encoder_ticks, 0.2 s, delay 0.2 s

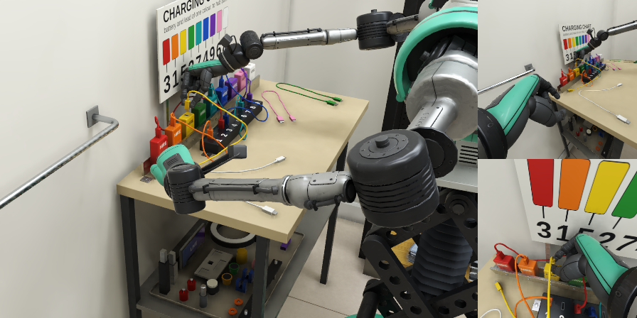R joints 64 33 -69 72 53 -36 60, 669 -87 126, 13 53 -84, 99 -13 7, 1, tips 13 35 125, 18 57 127, 7 45 62, -10 43 56, -22 41 50. L joints 26 84 -45 97 163 -41 -69, 455 297 163, 6 -62 -78, -78 45 -42, 15, tips 15 -26 124, 15 -68 125, 6 -43 74, -10 -40 66, -21 -39 59. Torso joints 308. Base. Camera 15 1126 744, 33 -80 -50, -91 -40 4
2771,2424,1266,2872,2650,1643,2725,1,13,35,125,18,57,127,7,45,62,-10,43,56,-22,41,50,2346,3002,1532,3149,3900,1584,1266,15,15,-26,124,15,-68,125,6,-43,74,-10,-40,66,-21,-39,59,308,0,0,2048

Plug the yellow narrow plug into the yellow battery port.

2764,2415,1268,2871,2603,1624,2778,0,17,50,120,19,42,121,7,45,62,-10,43,55,-21,41,51,2346,3002,1532,3148,3900,1583,1266,15,15,-26,124,15,-68,126,6,-43,74,-10,-40,66,-21,-39,59,308,0,0,2048
